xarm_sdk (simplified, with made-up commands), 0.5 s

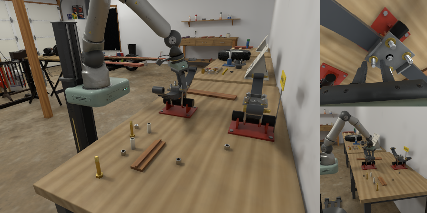R 529 60 952, 17 15 -97, -68 73 0, 30. Base. Camera 829 -833 1216, -40 84 -37, 91 42 -3
arm.set_servo_cartesian([528.8, 60.5, 952.4, -179.9, 13.0, -137.3])
arm.set_gripper_position(233)
base.move(0.0, 0.0, 0.0)

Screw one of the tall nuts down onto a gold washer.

arm.set_servo_cartesian([519.6, 11.4, 1039.0, -179.5, 11.5, -133.4])
base.move(0.0, 0.1, 0.0)
